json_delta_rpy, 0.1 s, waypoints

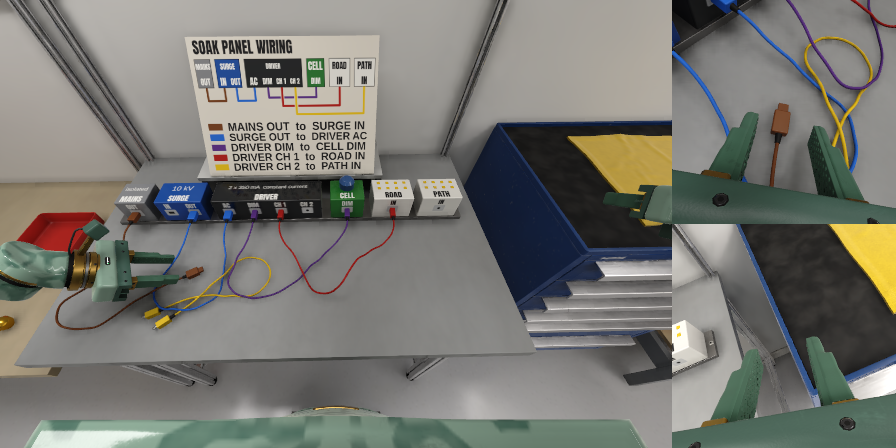R 426 -488 235, 74 -15 -65, -19 -98 0, 40. L 399 354 53, 37 -65 -66, -87 -49 0, 45. Base. Head 0 52. Camera 123 0 562, 62 0 -79, 0 -100 0

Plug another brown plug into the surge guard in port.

{"right": {"position": {"x": -0.1, "y": 0.5, "z": 0.5}}, "left": {"position": {"x": 2.3, "y": -4.0, "z": -6.3}, "rotation": {"roll": 0.1, "pitch": 0.1, "yaw": 1.0}, "grip": 0.34}, "base": {"forward": 0.0, "left": -0.4, "turn_left": 0.0}, "head": {"pan": 0.5, "tilt": -0.6}}
